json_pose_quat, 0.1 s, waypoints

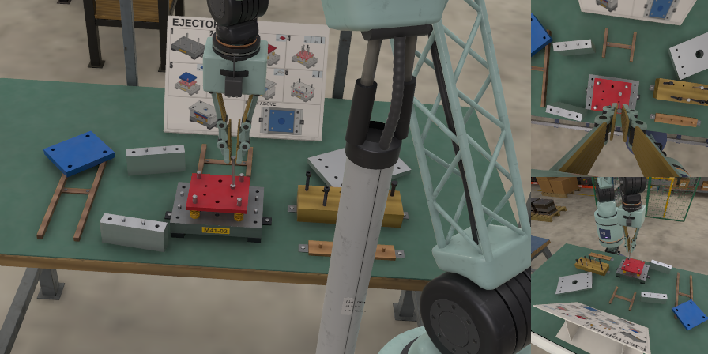R 538 387 207, 0 0 -100, 0 -100 0, 10. Base. Camera -619 326 1069, 78 -1 -63, 3 -100 5
{"arm": {"position": [0.538, 0.387, 0.207], "rotation": [0.001, 1.000, -0.002, 0.000], "gripper": 0.010}, "base": [0.000, 0.000, 0.000]}

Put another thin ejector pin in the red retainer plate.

{"arm": {"position": [0.537, 0.388, 0.188], "rotation": [-0.003, 1.000, -0.007, -0.001], "gripper": 0.000}, "base": [0.000, -0.001, 0.000]}
